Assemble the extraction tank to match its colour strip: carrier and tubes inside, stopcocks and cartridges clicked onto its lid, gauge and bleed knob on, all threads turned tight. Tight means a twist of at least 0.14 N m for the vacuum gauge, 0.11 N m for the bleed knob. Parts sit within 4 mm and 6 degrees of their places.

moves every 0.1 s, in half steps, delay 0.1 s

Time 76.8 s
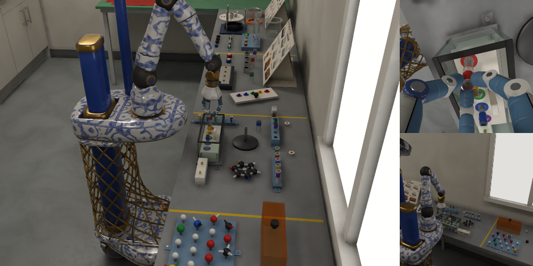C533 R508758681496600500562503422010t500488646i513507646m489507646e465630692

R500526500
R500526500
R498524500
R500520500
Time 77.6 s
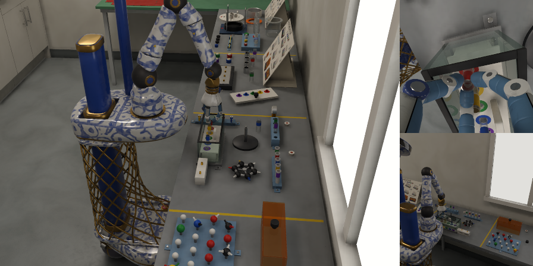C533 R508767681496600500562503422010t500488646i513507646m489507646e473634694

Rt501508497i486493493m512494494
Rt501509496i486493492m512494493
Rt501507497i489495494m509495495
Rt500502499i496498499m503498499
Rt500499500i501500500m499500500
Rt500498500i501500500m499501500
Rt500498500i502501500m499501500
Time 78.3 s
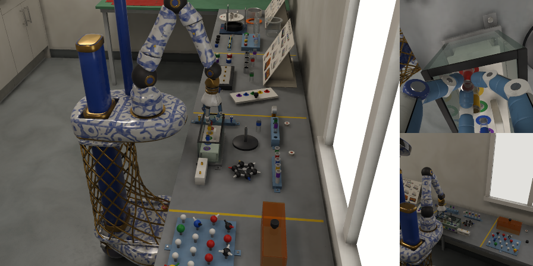C533 R508767681496600500562503422012t500487646i513508646m488507646e473634694

Rt500498500i502501500m498502500
Rt500494500i505503500m494504500
Rt500492500
Rt500491500
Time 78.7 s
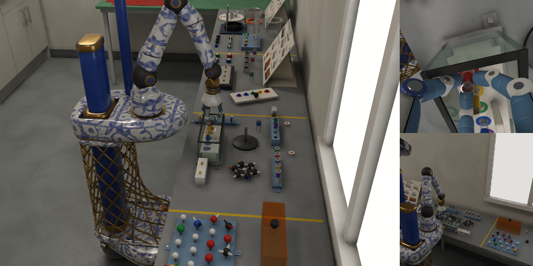C533 R508767681496600500562503422018t500485646i516509646m486509646e473634694

Rt500492501
R498496502t500492502
R496474502t500492503i500500501
R502450502498498500500t500493503
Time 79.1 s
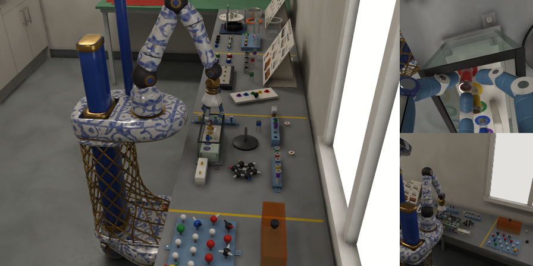C533 R509767680496600500562503421026t500480645i519511646m482511646e473634694

R528432500498488500500t500499501
R558428499500472502500t500503499
R590444499502442502500t500504499
R614468499504414504500
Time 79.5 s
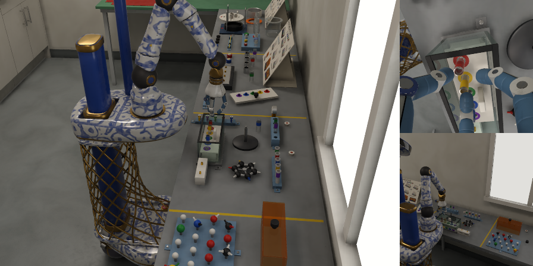C533 R515753681495600499570503428030t500475647i519511647m481511646e465630691

R622488498504402504500
R620496500504398504500t500501500
R618498500506398503500e582550497
R620500498508398503500e582558491
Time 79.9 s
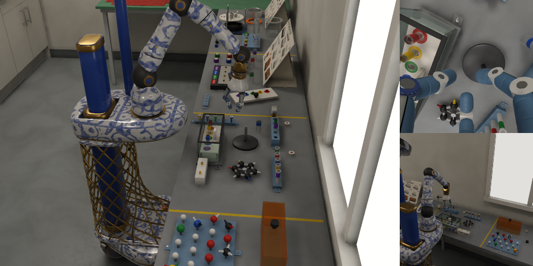C533 R540749680493600498599507491028t500478647i519511647m481511646e480637692

R620504498508398503500
R620512498508398503500
R616528499508402503500
R608546499508412501500
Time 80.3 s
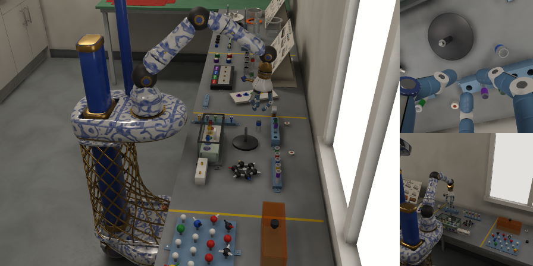C533 R566749679490599497576509564028t500478647i519511647m481511646e499652688

R578566500506440500500
R546578500502466500500
R520570500
R506554502
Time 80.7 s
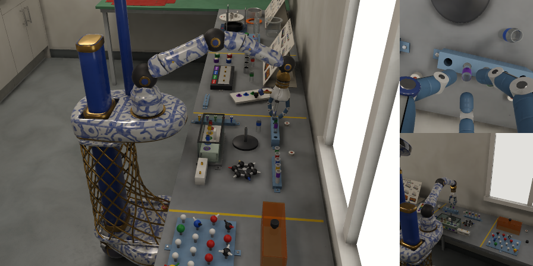C533 R584762679489599496538508592028t500478647i519511647m481511646e514673684

R500528500
hold
hold
hold
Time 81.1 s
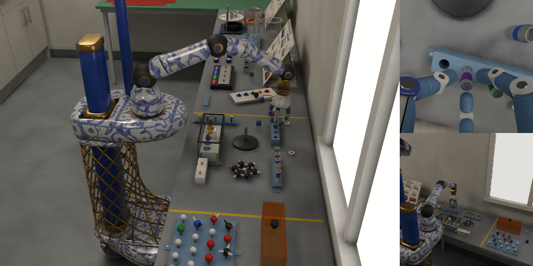C533 R584770679490599496537508593028t500478647i519511647m481511646e515677684

hold
hold
hold
hold
